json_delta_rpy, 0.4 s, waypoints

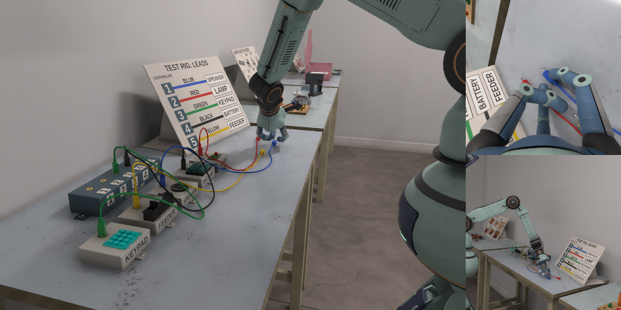R 422 -450 35, 2 -68 -73, -1 73 -68, 29, tips 0 29 102, 17 9 146, -17 10 147. Base. Camera 191 722 378, 29 -90 -33, -95 -31 0

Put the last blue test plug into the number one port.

{"arm": {"position": {"x": 0.3, "y": -2.5, "z": -13.4}, "rotation": {"roll": -0.1, "pitch": -0.1, "yaw": 0.1}, "thumb": {"thumb_x": 0.0, "thumb_y": 0.1, "thumb_z": -0.1}, "index": {"index_x": 0.2, "index_y": -0.9, "index_z": 0.1}, "middle": {"middle_x": 0.3, "middle_y": -0.1, "middle_z": -0.1}}, "base": {"forward": -0.1, "left": -0.1, "turn_left": 0.0}}
